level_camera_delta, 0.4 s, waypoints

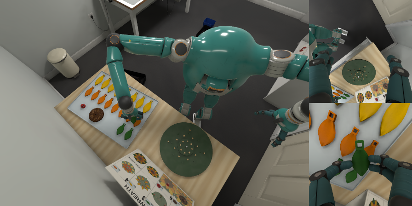R -179 872 306, -1 100 0, 100 1 4, 34, tips 0 -26 129, 12 24 130, -12 25 130. L 476 652 173, 1 100 0, 13 0 -99, 126, tips 0 75 145, 12 -74 147, -12 -74 147. Base. Camera 1711, -4 90 43, 100 5 0

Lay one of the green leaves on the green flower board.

R605500495500401500485t500503499i500498499m500498500 L500500500
